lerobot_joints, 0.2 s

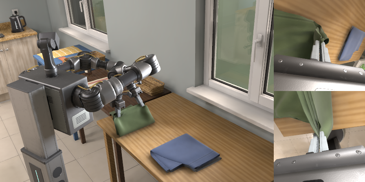R joints 103 19 -109 132 -67 -4 38, 386 -120 900, 3 8 -100, -31 -95 -9, 5. L joints 94 -9 -108 66 -43 14 -23, 568 -175 900, 5 -50 -86, -27 -84 47, 4. Torso joints 704. Base. Camera -815 -1257 1836, 70 57 -43, 60 -80 -8
{"right_j1.pos": 102.8, "right_j2.pos": 19.4, "right_j3.pos": -109.2, "right_j4.pos": 131.8, "right_j5.pos": -67.1, "right_j6.pos": -4.0, "right_j7.pos": 38.4, "right_grip.pos": 4, "left_j1.pos": 93.6, "left_j2.pos": -9.2, "left_j3.pos": -108.3, "left_j4.pos": 65.6, "left_j5.pos": -43.3, "left_j6.pos": 13.6, "left_j7.pos": -22.7, "left_grip.pos": 3, "t1.pos": 704.5, "forward.pos": 0.0, "left.pos": 0.0, "turn_left.pos": 0.0}

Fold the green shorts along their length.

{"right_j1.pos": 102.9, "right_j2.pos": 20.8, "right_j3.pos": -109.4, "right_j4.pos": 133.3, "right_j5.pos": -67.3, "right_j6.pos": -4.5, "right_j7.pos": 39.9, "right_grip.pos": 0, "left_j1.pos": 93.3, "left_j2.pos": -11.1, "left_j3.pos": -108.5, "left_j4.pos": 63.7, "left_j5.pos": -42.9, "left_j6.pos": 14.3, "left_j7.pos": -23.8, "left_grip.pos": 0, "t1.pos": 704.5, "forward.pos": 0.0, "left.pos": 0.0, "turn_left.pos": 0.9}
